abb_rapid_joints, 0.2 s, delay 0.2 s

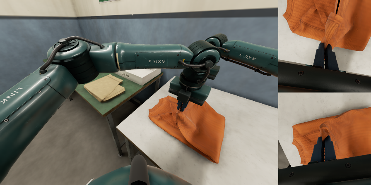R joints 104 49 -94 86 -89 96 -105, 530 -307 974, 10 -9 -99, -63 -78 0, 4. L joints 106 -11 -89 80 -80 86 52, 374 -170 975, 11 -9 -99, -64 -77 0, 4. Torso joints 311. Base. Head 0 38. Camera 115 0 1252, 79 0 -61, 0 -100 0
T_ROB_R: MoveAbsJ [104.2,49.5,-93.9,86.1,-88.8,95.8,-104.9], vmax, fine, tool0;
T_ROB_R: g_MoveTo 4.0;
T_ROB_L: MoveAbsJ [106.4,-11.3,-88.9,79.6,-80.4,85.7,51.6], vmax, fine, tool0;
T_ROB_L: g_MoveTo 4.0;
Set_torso [310.8];
Set_base [0.0,0.0,0.0];
Set_head [-0.1,37.9];

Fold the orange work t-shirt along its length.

T_ROB_R: MoveAbsJ [104.2,49.8,-93.9,86.1,-88.8,95.8,-104.8], vmax, fine, tool0;
T_ROB_R: g_MoveTo 0.0;
T_ROB_L: MoveAbsJ [106.4,-11.5,-88.9,79.4,-80.3,85.8,51.3], vmax, fine, tool0;
T_ROB_L: g_MoveTo 0.0;
Set_base [0.0,0.3,0.1];
